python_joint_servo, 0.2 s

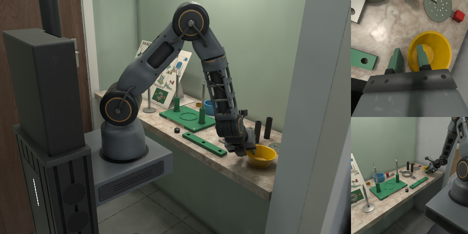R joints 42 33 130 113 34 -7, 435 -207 40, 68 8 -73, 46 -82 34, 34. Torso joints 460. Base. Camera -402 -776 591, 60 69 -40, 76 -65 2
arm.servo_j([0.733, 0.568, 2.275, 1.972, 0.594, -0.119])
arm.gripper.move(0.034)
torso.move(0.460)
base.move(0.000, 0.000, 0.000)

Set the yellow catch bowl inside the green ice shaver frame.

arm.servo_j([0.733, 0.566, 2.273, 1.965, 0.592, -0.111])
arm.gripper.move(0.000)
